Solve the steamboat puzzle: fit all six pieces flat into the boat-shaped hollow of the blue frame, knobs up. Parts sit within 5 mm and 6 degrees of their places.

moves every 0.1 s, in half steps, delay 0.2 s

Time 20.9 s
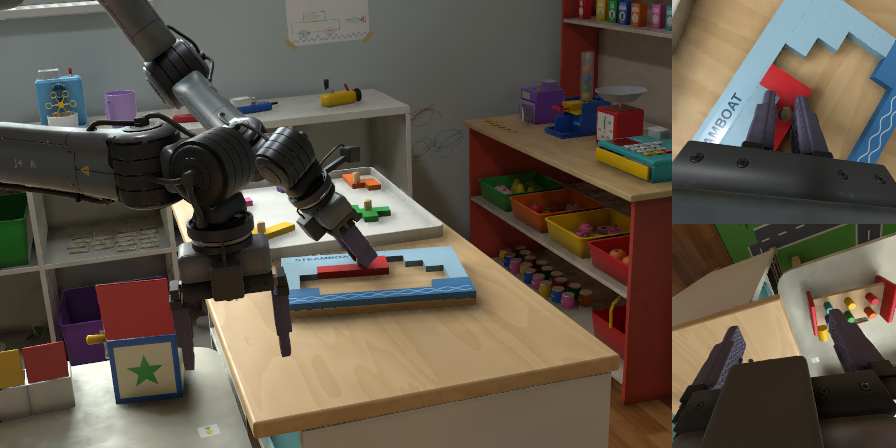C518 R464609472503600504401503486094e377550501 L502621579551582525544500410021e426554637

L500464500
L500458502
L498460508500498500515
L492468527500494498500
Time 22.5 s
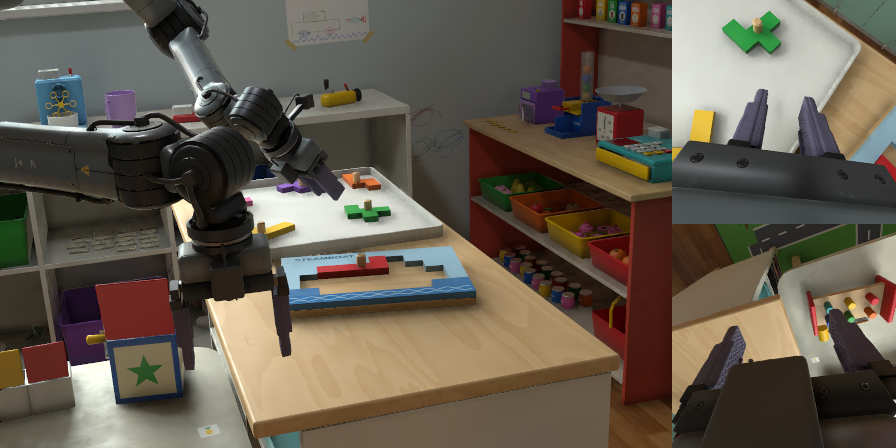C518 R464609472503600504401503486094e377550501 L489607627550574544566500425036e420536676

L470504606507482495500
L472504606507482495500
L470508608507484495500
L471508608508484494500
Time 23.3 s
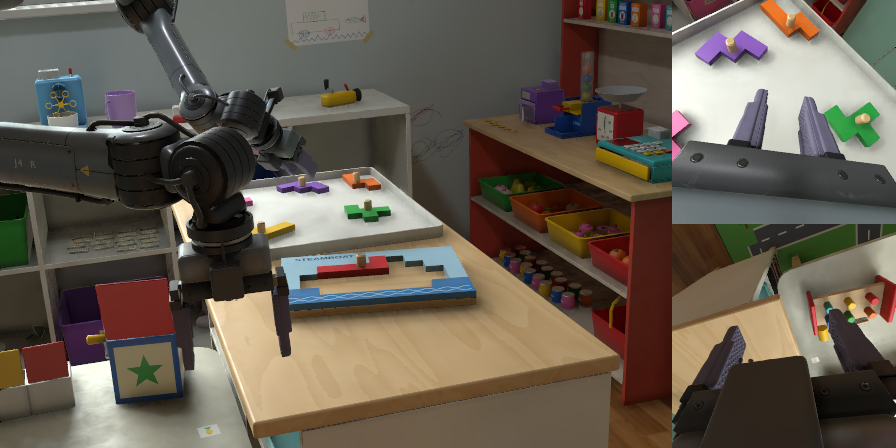C518 R464609472503600504401503486094e377550501 L475609677543564564583499444036e402526693

L483510568507490497500
L488506544505494497500
L492504527502496498500
hold
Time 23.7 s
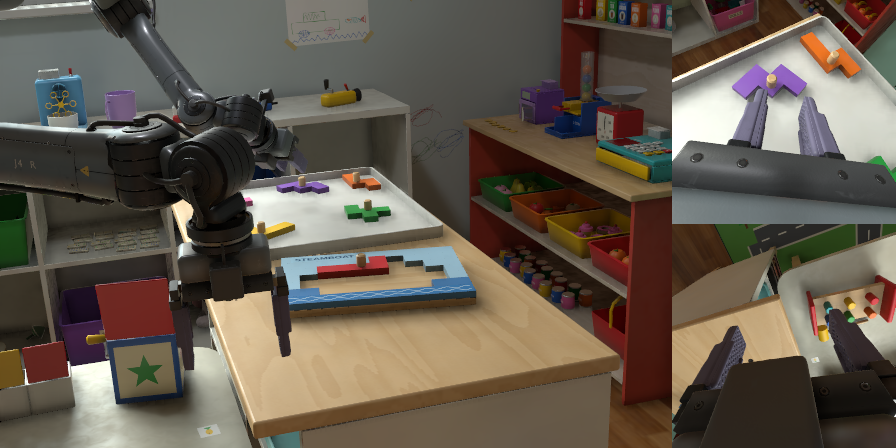C518 R464609472503600504401503486094e377551501 L470611696537560571588500453036e391527694

L500500502
hold
hold
L508516518500500500488
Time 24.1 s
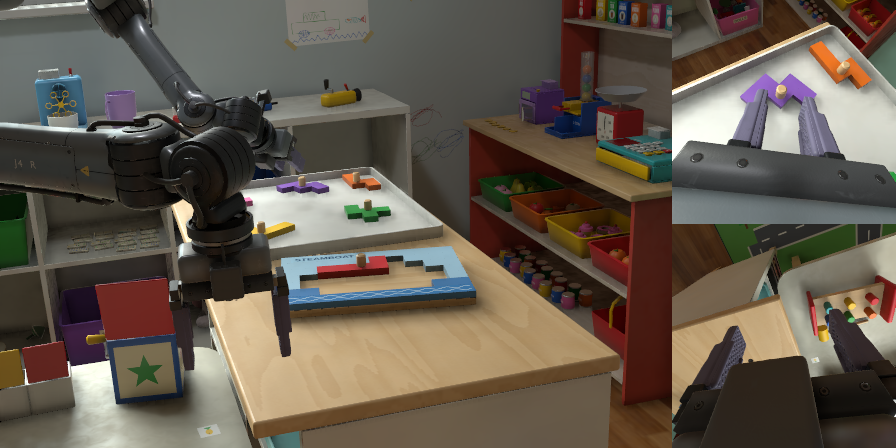C518 R464609472503600504401503486094e377551501 L469612699536559572589500455036e389527694

L516532536
L517536541
L516532536
L512526527
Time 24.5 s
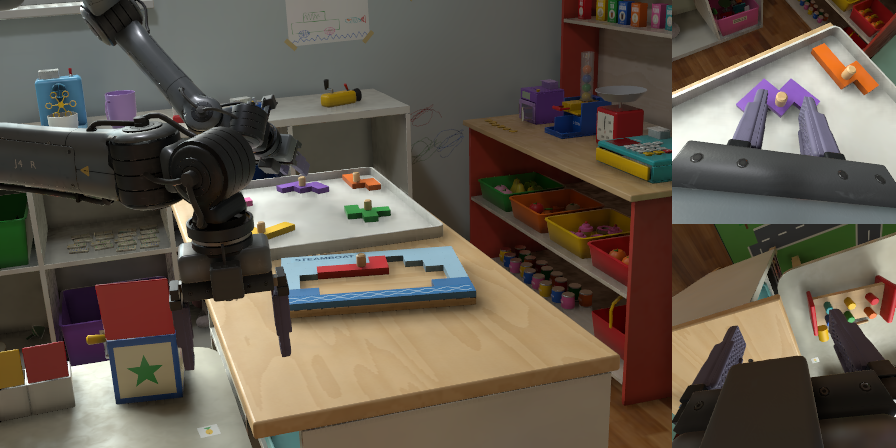C518 R464609472503600504401503486094e377551501 L471616705536559572589500455029e387531692

L508518518
L506510512
L503506505
hold
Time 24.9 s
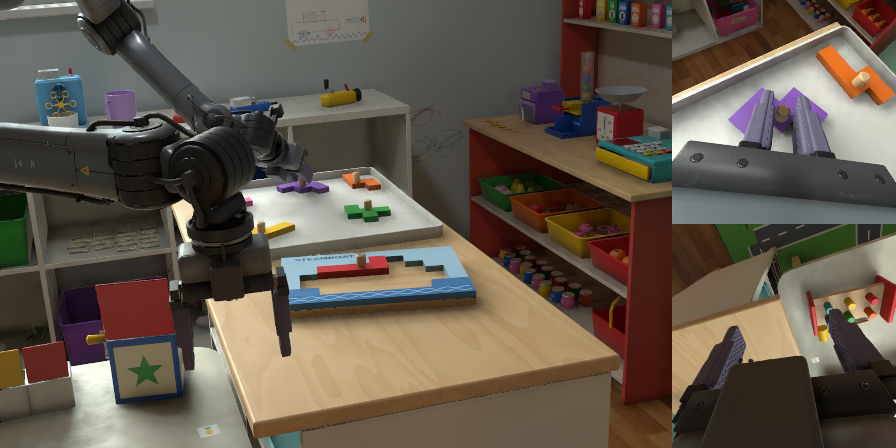C518 R464609472503600504401503486094e377551501 L474621710536559572589500455024e386535689

L500500500
L500500500500500500476
hold
hold
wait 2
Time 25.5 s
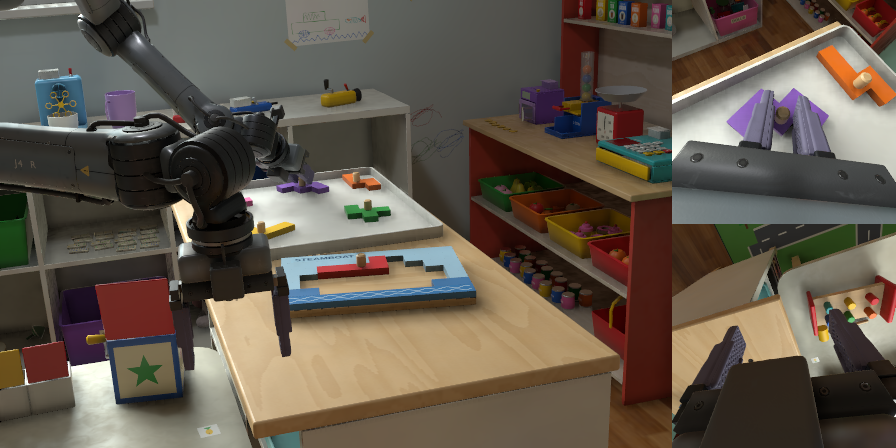C518 R464609472503600504401503486094e377551501 L474622711536559572589500455024e387535688

hold
L500498500
L500490500
L500478500
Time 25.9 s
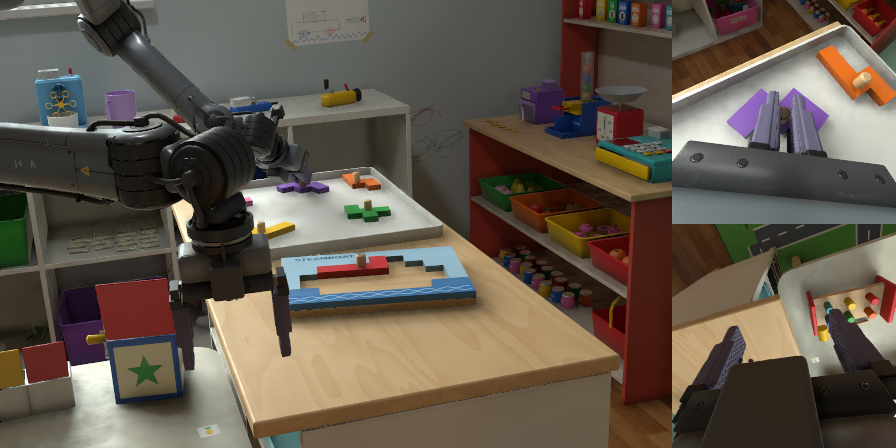C518 R464609472503600504401503486094e377551501 L474622711536559572589500455014e387535688

L502462502
L502452502
L500456500
L500468500
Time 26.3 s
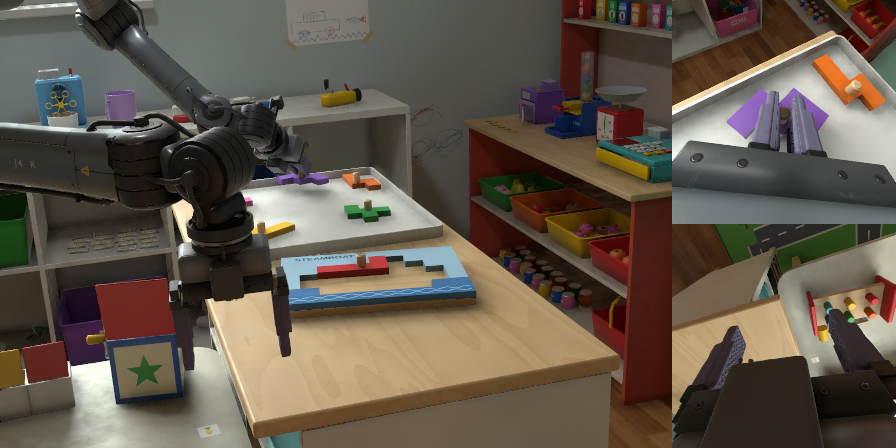C518 R464609472503600504401503486094e377551501 L474616711536559572589500455014e385533690

L500482500
hold
hold
hold
